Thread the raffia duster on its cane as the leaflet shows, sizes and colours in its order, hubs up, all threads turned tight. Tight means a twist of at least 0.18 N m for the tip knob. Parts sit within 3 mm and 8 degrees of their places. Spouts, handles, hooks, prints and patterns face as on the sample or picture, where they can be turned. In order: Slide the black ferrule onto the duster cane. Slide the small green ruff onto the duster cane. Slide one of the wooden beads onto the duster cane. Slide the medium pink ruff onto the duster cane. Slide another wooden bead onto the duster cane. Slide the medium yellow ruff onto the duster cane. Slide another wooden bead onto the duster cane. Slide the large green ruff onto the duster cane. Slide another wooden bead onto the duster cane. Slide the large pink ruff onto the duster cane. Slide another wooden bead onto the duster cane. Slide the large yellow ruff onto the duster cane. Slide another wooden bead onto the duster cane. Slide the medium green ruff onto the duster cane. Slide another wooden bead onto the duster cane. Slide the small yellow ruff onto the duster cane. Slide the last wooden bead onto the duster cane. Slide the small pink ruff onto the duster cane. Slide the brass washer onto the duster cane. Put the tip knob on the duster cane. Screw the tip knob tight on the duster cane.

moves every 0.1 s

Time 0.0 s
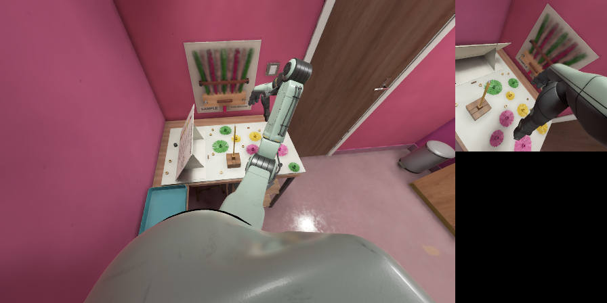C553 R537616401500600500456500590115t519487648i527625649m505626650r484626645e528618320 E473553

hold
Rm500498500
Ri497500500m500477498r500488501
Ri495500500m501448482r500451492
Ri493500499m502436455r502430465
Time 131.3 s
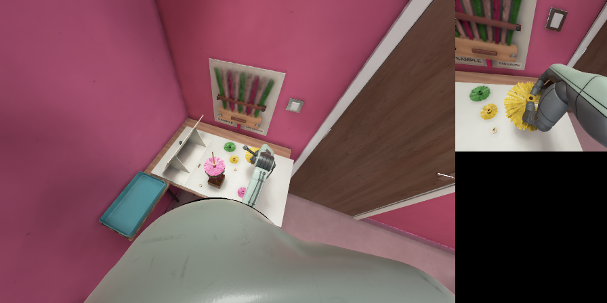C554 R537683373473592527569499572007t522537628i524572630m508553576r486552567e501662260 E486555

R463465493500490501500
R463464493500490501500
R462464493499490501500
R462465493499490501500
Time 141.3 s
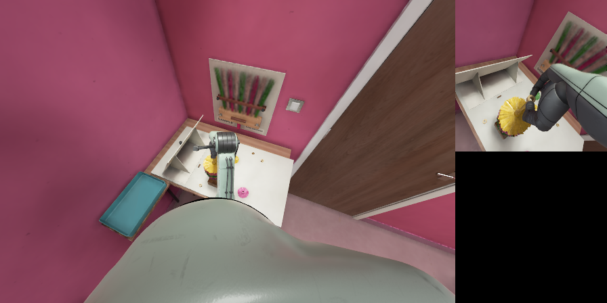C554 R480653360483598499495500600006t523538628i524571630m508554576r486552568e495660272 E486555

R499502500m500499502r500499502
R500508500m500499504r500499503
R501513500
R501515500
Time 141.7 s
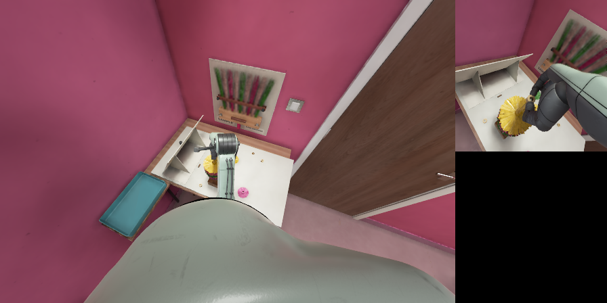C554 R480656360483598499494500600006t522537629i525571631m508553579r486551570e495660269 E486555

R500515501500501503500
R500517500499501508500
R501519500499500512500
R502521500500500515500
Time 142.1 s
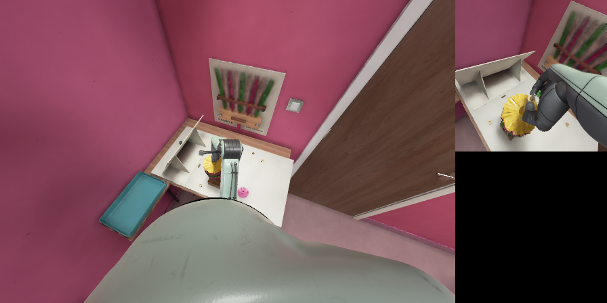C554 R480662360475597498495501600006t522537629i525571631m508553580r486551571e496662263 E486555

R502524500500500514500t501503499m500500501r500499501
R500529500500500509500t501504498i500496498
R499530499500500504500t500502499i500497499m499500500r501500500
R500524499t500501500i500499500m500500499r500501499
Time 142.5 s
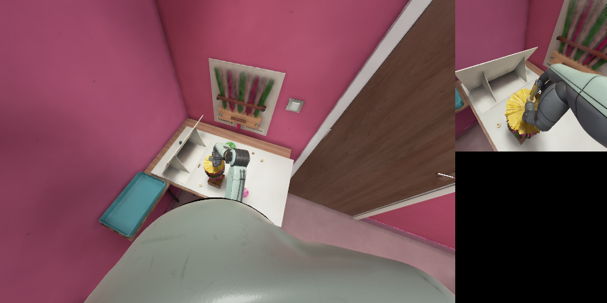C554 R479675360458591497494500600006t523537629i524571631m508553580r486550571e496663256 E486555

R500514500t500499500i501501500
R500506500
Rt500499500i500501500
R500500500t500498500i500501500
